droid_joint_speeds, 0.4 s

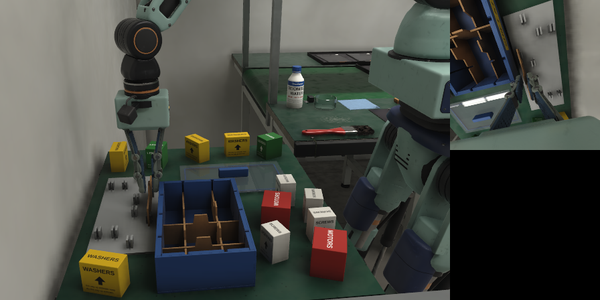R joints 13 63 27 82 -36 44 -63, 599 45 827, 0 0 -100, 100 1 0, 13. Torso joints 431. Camera 530 822 1217, -10 -92 -39, -99 11 0

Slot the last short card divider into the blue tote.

[0.00, 0.00, 0.00, 0.00, 0.00, 0.00, 0.00, 1.00, 0.000]
